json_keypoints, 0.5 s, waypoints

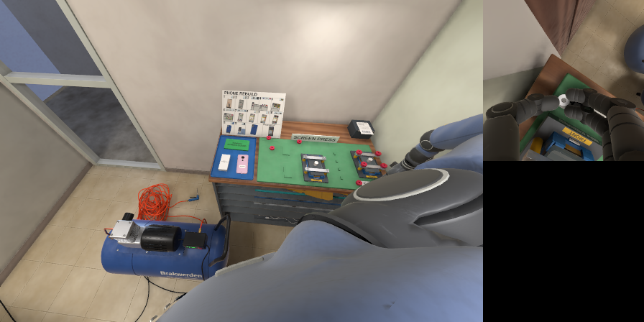R 194 -973 15, 0 0 -100, 7 100 0, 8, tips 0 -18 159, 15 12 160, -15 12 160. Base. Head -28 52. Camera 118 -47 880, 54 -28 -79, -47 -88 -1
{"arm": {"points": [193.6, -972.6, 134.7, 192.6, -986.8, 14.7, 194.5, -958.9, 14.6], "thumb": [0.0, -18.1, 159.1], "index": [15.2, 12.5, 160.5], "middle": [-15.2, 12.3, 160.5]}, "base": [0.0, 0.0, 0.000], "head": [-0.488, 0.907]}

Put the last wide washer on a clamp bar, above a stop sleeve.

{"arm": {"points": [200.7, -964.0, 184.4, 200.5, -974.2, 64.4, 200.5, -954.2, 64.4], "thumb": [0.0, -14.0, 157.3], "index": [15.2, 9.5, 158.9], "middle": [-15.2, 9.3, 158.9]}, "head": [-0.487, 0.907]}
